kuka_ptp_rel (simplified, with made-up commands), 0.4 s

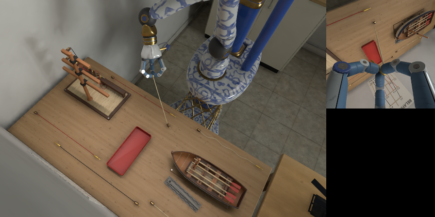R joints 26 4 -26 120 40 68 -113, 376 -169 306, 40 41 -82, 63 52 57, 7, tips 0 -12 131, 9 4 131, -11 5 131. Torso joints 590. Base. Camera 884 164 1152, -42 -22 -88, -55 83 6

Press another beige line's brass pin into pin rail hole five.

PTP_REL {A1 7.61, A2 11.58, A3 -2.86, A4 -12.01, A5 4.26, A6 7.02, A7 -6.82}
GRIP(0.0)
